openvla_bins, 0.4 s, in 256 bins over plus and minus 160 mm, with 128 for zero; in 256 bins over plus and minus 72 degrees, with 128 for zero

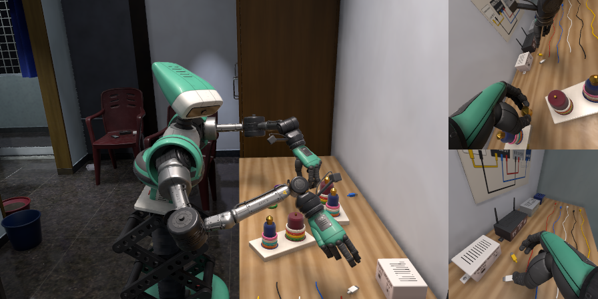R 337 282 974, 53 78 34, 14 32 -94, 47, tips 15 16 125, 24 77 126, 6 78 125, -10 40 66, -22 39 59. L 290 126 1280, 4 94 33, -61 -24 75, 15, tips 15 -32 124, 24 -61 125, 7 -62 125, -10 -43 56, -22 -42 51. Base. Camera 742, -4 -94 -33

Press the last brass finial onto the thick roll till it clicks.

128 128 128 128 128 128 124 128 128 128 128 128 128 128 128 128 128 128 128 128 128 128 108 164 95 128 136 131 0 128 128 128 128 128 128 128 128 128 128 128 128 128 128 128 128 128 128
